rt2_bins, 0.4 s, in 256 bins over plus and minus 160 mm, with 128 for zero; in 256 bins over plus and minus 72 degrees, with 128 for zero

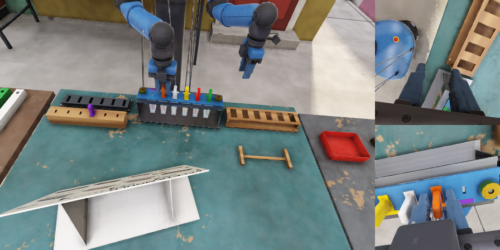R 466 18 141, 0 0 -100, -3 -100 0, 27. L 376 341 189, 0 0 -100, 99 16 0, 38. Base. Camera 1072 86 692, -62 5 -78, -3 100 8

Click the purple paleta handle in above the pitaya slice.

0 155 122 154 128 128 128 181 128 128 128 128 128 128 152 128 128 128
